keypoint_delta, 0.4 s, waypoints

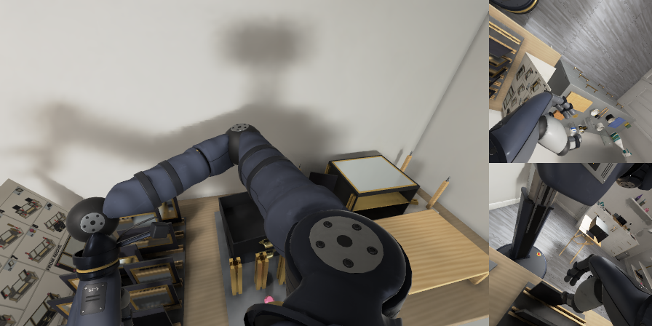R -214 484 140, 0 100 0, 17 0 -99, 17, tips 15 31 125, 23 63 125, 7 64 125, -10 40 66, -21 38 59. L -625 272 52, -99 14 7, -14 -99 1, 36, tips 15 -21 124, 24 -73 125, 7 -72 125, -10 -40 66, -21 -39 59. Base. Head -60 36. Camera 686, 0 59 81, 100 0 0

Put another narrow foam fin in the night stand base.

R501518501499500495498500504t500500500r500500499l500500500 L502499501500505500499496500t500500500r500500500l500500499 B500500500
